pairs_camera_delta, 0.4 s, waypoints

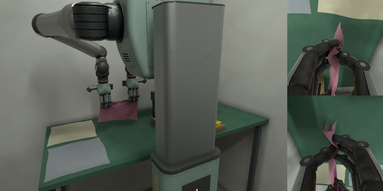R -73 29 1132, -1 94 34, 42 31 -85, 0, tips 0 -6 143, 23 1 144, 0 10 147, -23 -1 144. L -230 63 1080, 0 94 34, -41 -31 86, 0, tips 0 6 143, 23 1 144, 0 -11 148, -23 -1 144. Base. Camera 490, -3 -96 -26

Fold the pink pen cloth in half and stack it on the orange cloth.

R: position x=+24 y=+7 z=-43 rotation rx=+1.0 ry=-0.1 rz=+0.5 thumb thumb_x=+0 thumb_y=+8 thumb_z=-4 index index_x=+0 index_y=+0 index_z=+0 middle middle_x=+0 middle_y=-11 middle_z=-4 ring ring_x=+0 ring_y=-1 ring_z=+0 | L: position x=+24 y=+7 z=-46 rotation rx=+1.2 ry=-0.2 rz=+0.6 thumb thumb_x=+0 thumb_y=-10 thumb_z=-5 index index_x=+0 index_y=+0 index_z=+0 middle middle_x=+0 middle_y=+11 middle_z=-5 ring ring_x=+0 ring_y=+1 ring_z=+0 | base forward=+0 left=+0 turn_left=+0.0
